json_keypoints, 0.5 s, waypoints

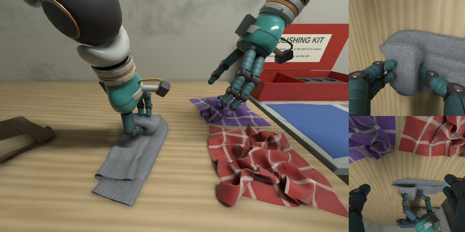R 484 -110 948, -1 47 -88, -100 0 1, 125, tips 0 -72 146, 12 71 146, -12 71 147. L 468 86 865, 40 -4 -92, -91 12 -40, 36, tips 0 27 146, 12 -26 147, -12 -26 147. Base. Head 0 33. Camera 197 0 1054, 84 0 -54, 0 -100 0
{"right": {"points": [484.5, -166.8, 1053.8, 556.2, -109.8, 947.6, 411.0, -109.9, 948.8], "thumb": [0.0, -71.8, 145.8], "index": [11.5, 70.5, 146.4], "middle": [-11.5, 70.5, 146.6]}, "left": {"points": [419.7, 91.0, 974.8, 442.3, 89.5, 853.7, 493.3, 82.9, 876.3], "thumb": [0.0, 27.2, 145.8], "index": [11.5, -25.9, 146.7], "middle": [-11.5, -26.2, 146.6]}, "base": [0.0, 0.0, 0.000], "head": [0.000, 0.576]}

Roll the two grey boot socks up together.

{"right": {"points": [484.5, -166.8, 1053.8, 556.1, -109.7, 947.7, 411.1, -109.9, 948.8], "thumb": [0.0, -72.0, 145.2], "index": [11.5, 71.1, 146.7], "middle": [-11.5, 70.5, 146.7]}, "left": {"points": [444.9, 87.8, 983.2, 428.0, 91.7, 861.2, 483.5, 83.6, 866.2], "index": [11.5, -27.0, 146.3], "middle": [-11.5, -26.3, 146.8]}}
